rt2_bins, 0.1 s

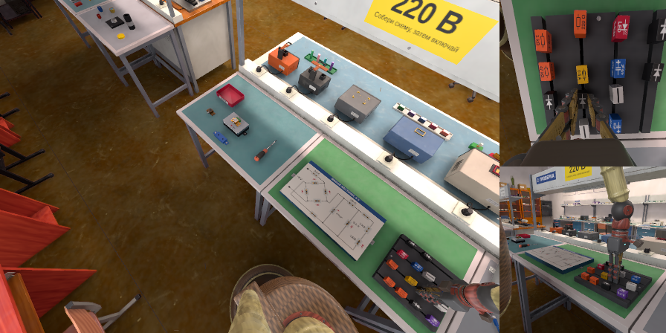R 568 -223 50, -1 1 -100, 99 16 -1, 20. Base. Camera 16 240 1055, 26 38 -89, 82 -57 0

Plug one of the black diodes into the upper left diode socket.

0 128 128 132 128 128 128 255 128 128 128
